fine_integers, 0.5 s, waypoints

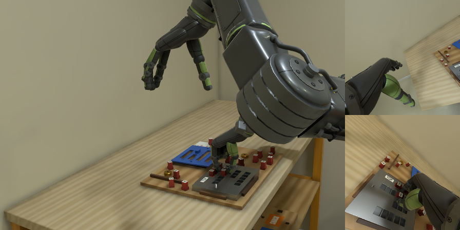R 440 -41 53, 2 -1 -100, 99 -16 2, 8, tips 15 31 124, 15 64 126, 7 45 63, -10 42 57, -22 42 51. L 443 254 369, 0 0 -100, -100 0 0, 96, tips 15 12 123, 21 -106 124, 4 -106 125, -13 -107 122, -28 -104 102. Base. Camera 147 936 515, 40 -87 -27, -91 -41 -5
43968,-4073,5253,23775,20301,146,846,1475,3122,12429,1500,6410,12561,673,4526,6318,-992,4216,5668,-2211,4172,5140,44262,25410,36900,22205,-22197,-27,9600,1503,1198,12309,2111,-10565,12424,397,-10618,12530,-1256,-10691,12154,-2816,-10437,10222,0,0,0

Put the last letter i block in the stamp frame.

46702,-9521,7999,22000,22211,128,1122,1475,2819,12429,1498,6527,12563,677,4347,7186,-989,4094,6302,-2078,3921,5776,44251,25440,36901,22204,-22199,-22,9600,1502,1196,12309,2112,-10563,12425,397,-10617,12531,-1257,-10692,12153,-2816,-10436,10223,6,-4,-1
